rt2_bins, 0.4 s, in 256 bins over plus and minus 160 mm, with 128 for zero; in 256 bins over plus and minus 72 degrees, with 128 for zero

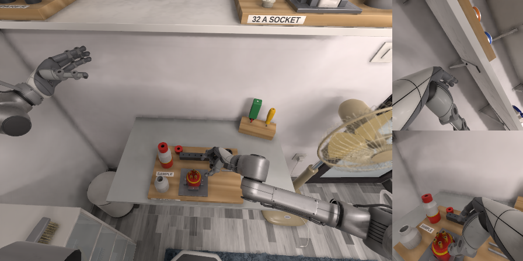R 499 13 146, -16 62 -77, 97 24 -1, 39, tips 12 13 134, 16 89 136, 7 47 80, -11 43 71. L 584 396 541, 43 -90 10, -90 -43 -3, 104, tips 9 10 133, 25 -112 135, 7 -113 135, -11 -113 131. Camera 131 10 817, 64 7 -77, 11 -99 0

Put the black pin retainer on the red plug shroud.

0 159 98 127 129 128 80 156 128 128 128 128 128 128 128 128 128 128 128 128 128 128 128 128 128 128 0 128 128 128 128 128 128 128 128 128 128 128 128
